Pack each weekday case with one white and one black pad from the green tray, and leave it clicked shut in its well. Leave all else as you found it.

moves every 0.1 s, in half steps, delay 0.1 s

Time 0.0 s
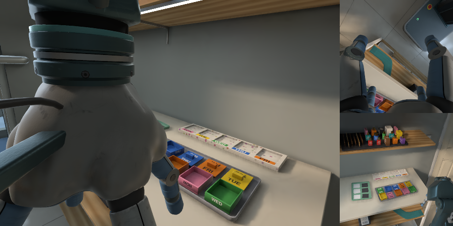C516 R488540277500600500433500575160t500407658i593500658m500593658r407500658e433447240

hold
B503500505
B512500517
B524501534
R503502505 B535502550
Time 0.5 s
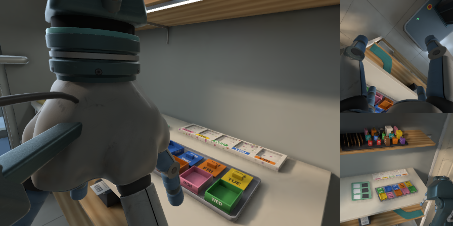C516 R491540289500600500428500570160t500407658i593500658m500593658r407500658e437447246

B543502561
B548503565
R499500502 B549503567
B547503565
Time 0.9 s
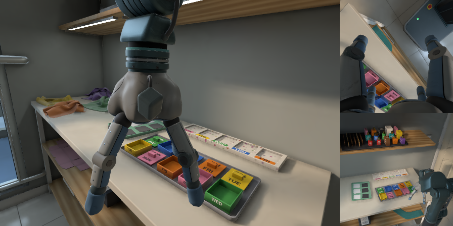C516 R495540325500600500416500554160t500407658i593500658m500593658r407500658e451447271

B542502556
B533502544
B522501530
R499498496 B511500513
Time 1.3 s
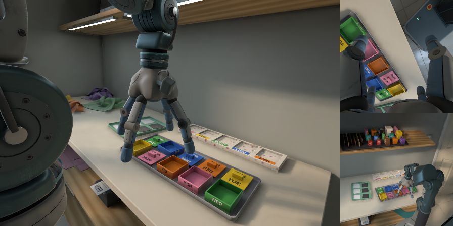C516 R494540347500600500410500543160t500407658i593500658m500593658r407500658e458447291

B505500495
B506500477
R503500499 B512500460
B518499446
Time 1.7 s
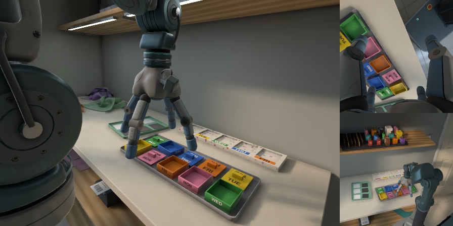C516 R499540344500600500413500549160t500407658i593500658m500593658r407500658e460447291

B522499437
R501500498 B523499434
B522499436
B519499443
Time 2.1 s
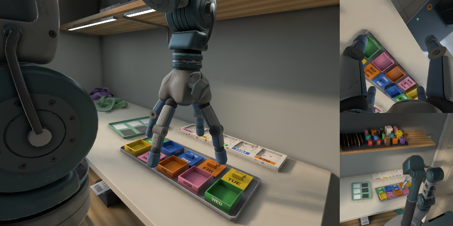C516 R516540332500600500425500566160t500407658i593500658m500593658r407500658e465447289

B515499455
R499500502 B509500472
hold
hold
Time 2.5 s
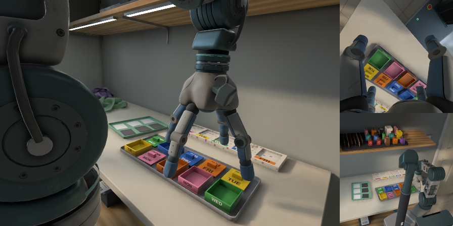C516 R521540328500600500430500571160t500407658i593500658m500593658r407500658e468447288

hold
R499500502
hold
hold
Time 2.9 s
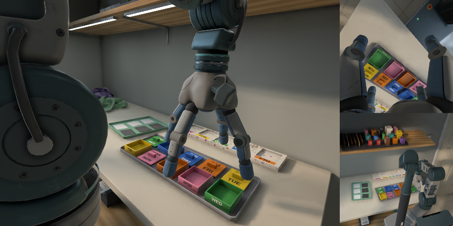C516 R521540328500600500430500571160t500407658i593500658m500593658r407500658e468447288

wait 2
Ri503500499r497500499
Ri511500495r489500495
Ri518500490r482500490
Ri521500487r479500487
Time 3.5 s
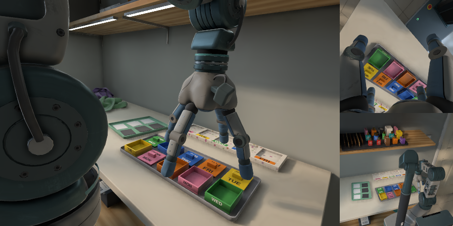C516 R521540328500600500430500571160t500407658i606500651m500593658r394500651e468447288

hold
Ri512500491r488500491
Ri509500493r491500493
Ri507500494r493500494
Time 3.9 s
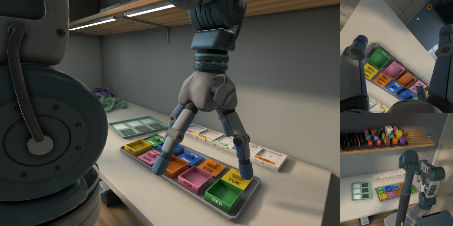C516 R521540328500600500430500571160t500407658i620500641m500593658r380500641e468447288

Rt500501500m500499500
R489504520t500512500m500488500
R474512548
R459520579t500511499m500489499
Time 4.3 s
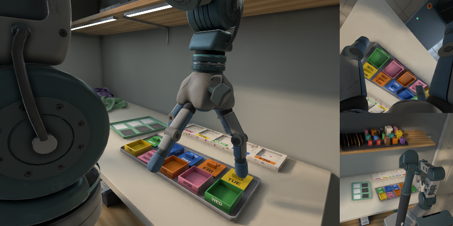C516 R519541333500600500430500571149t500417658i624500638m500584658r376500638e469447290

R449524597500502500500t500511499m500490499
R446524607t500511500m500489500
R443526610500502500500t500505501i499500501m500492501r501500501
R443524610t500516501i497500503m500475501r503500503
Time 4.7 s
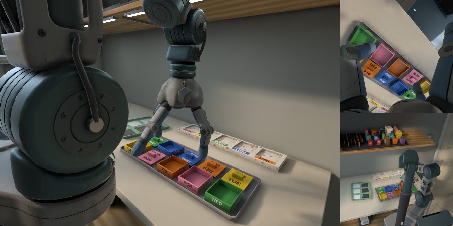C516 R506547357500600499431501572123t500429658i624500638m500571658r376500638e473447301

R443522610502502501500t500506500i499500501m500492500r501500501
R441518609t500516499i496500504m500479499r504500504
R443514612t500493499i502500498m500510499r498500498
R443508612i502500498r498500498
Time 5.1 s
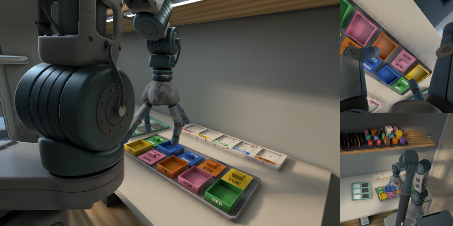C516 R494551381500600499432501573104t500437658i622500640m500560658r378500640e476448320

R443502612502502501500
R443500610
R441500609500502500500
R443500612
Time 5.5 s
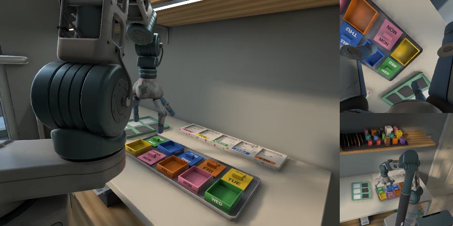C516 R481551404500600499433501574120t500430657i624500638m500570658r376500638e473450340

R443500612502502501500
R443500610
R444500608
R449500597503502499500e475532576
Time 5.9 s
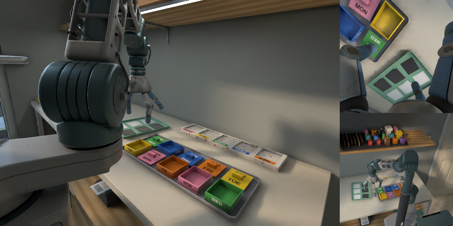C516 R469551428500600499434500575120t500430657i624500638m500570658r376500638e468456360

R460500577
R476500547
R489500522
hold
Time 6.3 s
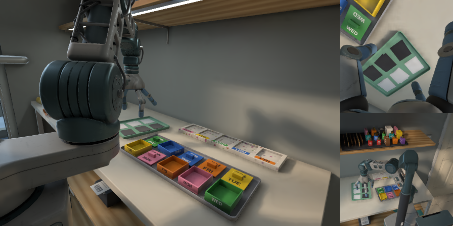C516 R465551437500600500434500575120t500430657i624500638m500570658r376500638e465460369

hold
R497502501500496500500t500502500m500499500
R481512521500478500500t500513500m500489500
R463524543500458500500
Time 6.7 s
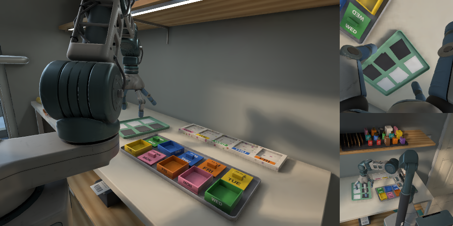C516 R463552438500600500430500571114t500434657i624500638m500567658r376500638e464461371

R452534558500444500500t500512500m500489500
R449536561500440500500t500512500m500489500
R452534556500446500500t500512500m500488500
R459528548502454501500t500512500m500488500
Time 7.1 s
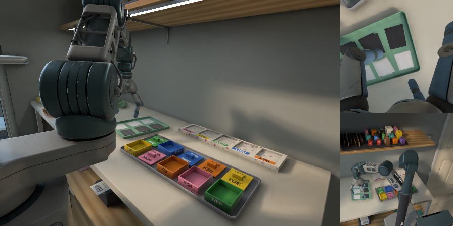C516 R452560452500600499406500533079t500453657i624500638m500551658r376500638e458469383

R476516528502474501500t500512500m500488500
Rt500512500m500487500
R500500500t500512500m500487500
R500500500500500500500t500511500m500487500
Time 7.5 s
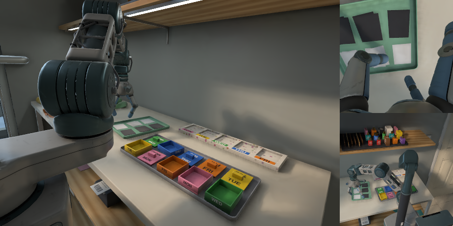C516 R450561454500600500403500526053t500466657i624500638m500538658r376500638e456471386

Rt500505500m500492500
Rt500503500m500494500
R501502496t500499500m500498499
R498514487t500498500m500501499
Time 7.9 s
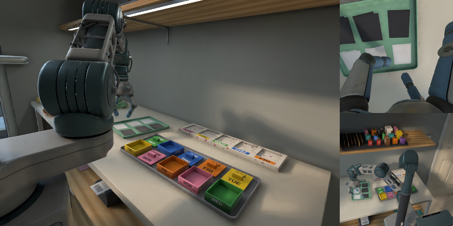C516 R450562454500600500403500526038t500472657i624500638m500529658r376500638e456471387

R495530477t500494500m500505500
R494538473502500501500t500492500m500507500
R493538475m500506500
R497534482
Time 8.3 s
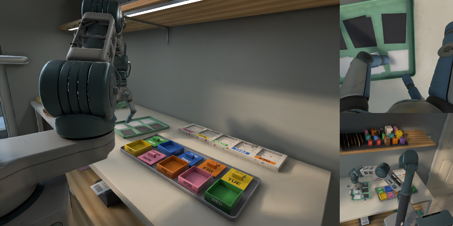C516 R449570448500600500403500526053t500464658i624500638m500536657r376500638e456471385

R498528493
R499516497
hold
hold
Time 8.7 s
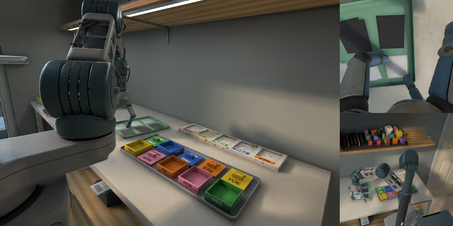C516 R449572448500600501403500526054t500463657i624500638m500537657r376500638e456472385

Rt500508500i502500498m500492500r498500498
hold
Ri502500498r498500498
hold
Rm500497500
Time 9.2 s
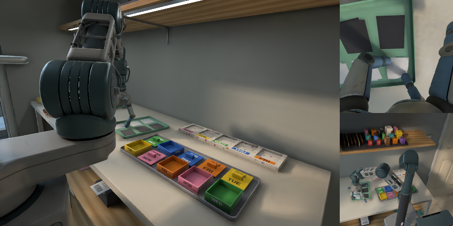C516 R449572448500600501403500526038t500471657i626500636m500528657r374500636e456472385

Rm500497501
Rm500497501
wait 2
Rm500502500
Rm500503500
Rm500505499
Rt500508501m500503500
Rt500510503m500493501
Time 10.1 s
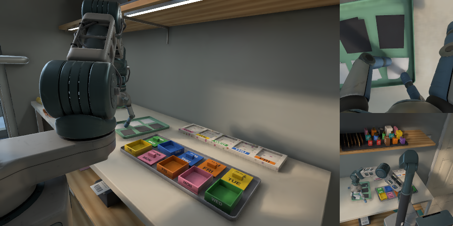C516 R449572448500600501403500526037t500474657i626500636m500530657r374500636e456472385

Rt500510502m500493501
Rt500513499m500493501
Rt500510498m500493501
Rm500493500
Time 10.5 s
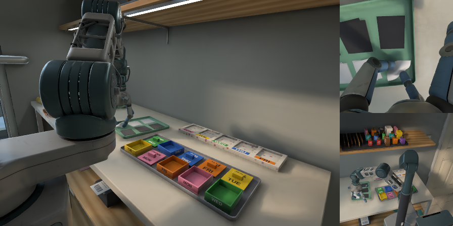C516 R448572448500600501403500525013t500490657i626500636m500521658r374500636e456472385

Rm500493500
Rm500493500
Rm500493500
Rm500493500
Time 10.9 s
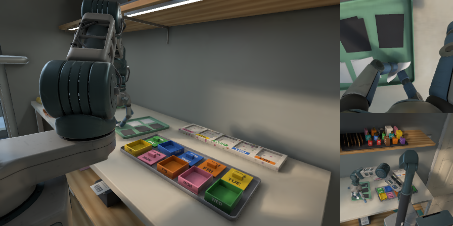C516 R448572448499600501403499525003t500492657i626500636m500514658r374500636e456472385

Rm500492499
Rm500489497
Rm500487493
hold
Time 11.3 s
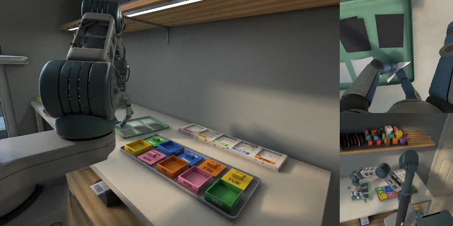C516 R448572448499600501403499525000t500490658i626500636m500509659r374500636e456472385

R504502499499502497500m500492495
R503476497499506497500t500504498m500494495
R506446489500514500500t500505498m500495496
R519432466500532500500t500503499m500496497
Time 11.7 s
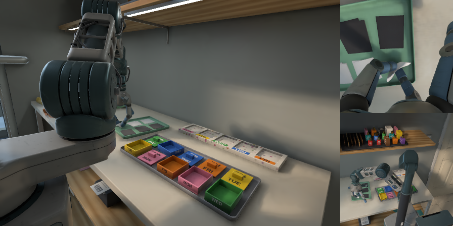C516 R449567447500600501405500530000t500490657i626500636m500510658r374500636e456469382

R537440438500550500500m500497498
R547460419500558500500
R551480407499560502500
R554492406497560501500m500497498
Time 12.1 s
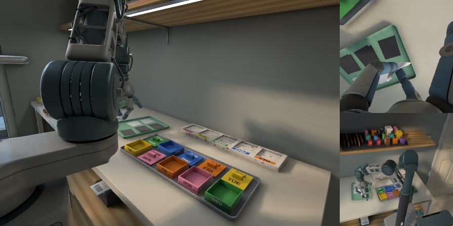C516 R458558431500600501424499565001t500491657i626500636m500510658r374500636e462459367

R554496406497558501500
R554498404498558499500e534480421
R554504404498558499500e532482422
R554512406497558501500e526482433
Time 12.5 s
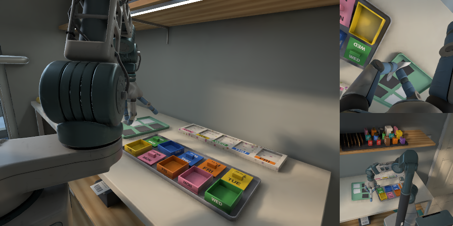C516 R468557414501600501454499589001t500491657i626500636m500511657r374500636e469453350

R547520414499556502500
R540524429499548502500
R532522445498536499500
R518514470498520499500m500497499
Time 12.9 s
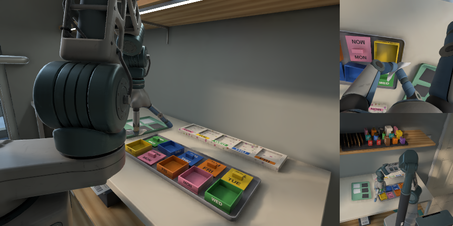C516 R478562396500600501493499600001t500491657i626500636m500511657r374500636e473451340

hold
hold
hold
hold
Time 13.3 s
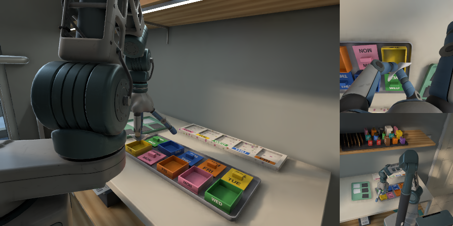C516 R479563394500600500496500600001t500491657i626500636m500511658r374500636e473451339

R500500500
R496510499
R489524496
R487534496
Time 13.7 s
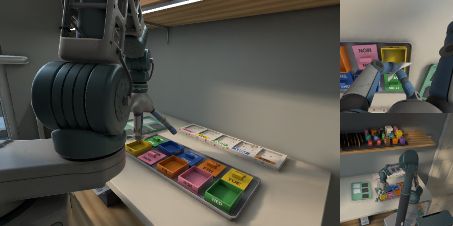C516 R478565394500600500495500600001t500491657i626500636m500511658r374500636e473451341

R491538495
R499528497
R500512500
R500502500
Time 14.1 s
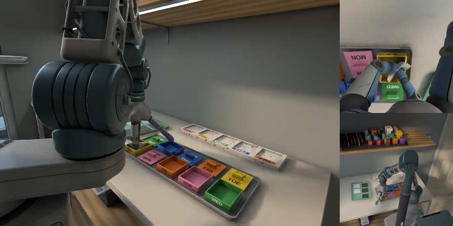C516 R477571394500600500495500600001t500491657i626500636m500511658r374500636e473453344

hold
hold
Rt500489500m500507500
hold
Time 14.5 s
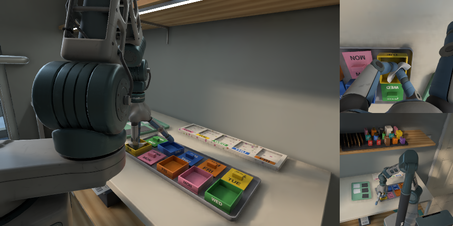C516 R477571394500600500495500600003t500489657i626500636m500511657r374500636e473453344

Rt500489500m500507500
Rm500507500
Rm500508500
hold
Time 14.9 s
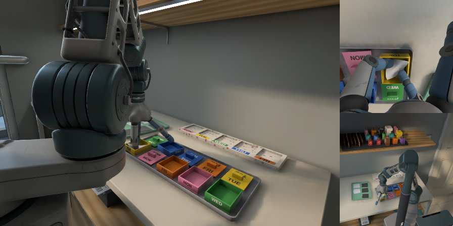C516 R477571394500600500495500600025t500478657i626500636m500522657r374500636e473452344

hold
hold
hold
R498468506500490500500t500499500i498500502m500499500r502500502
R495440515500478500500
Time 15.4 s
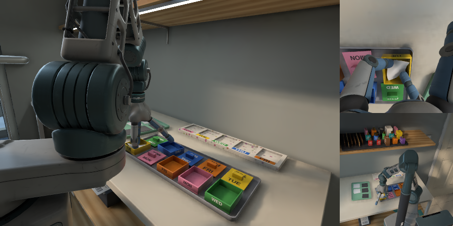C516 R476568394500600500493500600027t500478657i626500636m500524657r374500636e473452343

R487438540500460500500
R481456565498446499500
R475474584498438499500
R472486587500436500500
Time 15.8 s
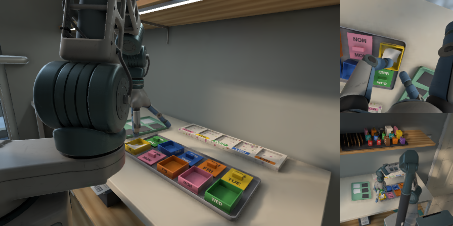C516 R473558406500600500458500591027t500477657i624500638m500523657r376500638e471452347

R472494587500436500500
R473500588500436500500
R474508586500436500500
R473514584502438501500
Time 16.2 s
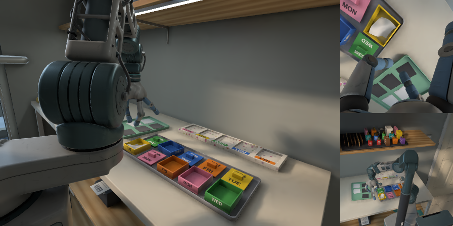C516 R467558425500600499421500561027t500477657i624500638m500523657r376500638e467458362

R475518576503444499500
R480520563503452499500
R488514536502470501500
R496504513
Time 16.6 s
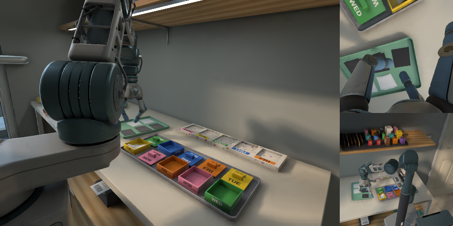C516 R463561437500600499405500533027t500477657i624500638m500523657r376500638e464464373

hold
hold
R495516488t500494500m500506500
R493532477t500486500m500514500
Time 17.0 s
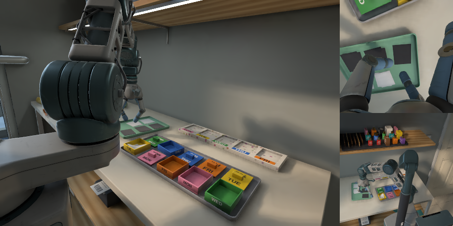C516 R462563437500600500405500531030t500476657i624500638m500524657r376500638e464464373

R492538472501502498500
R491538476
R495534484
R499528491
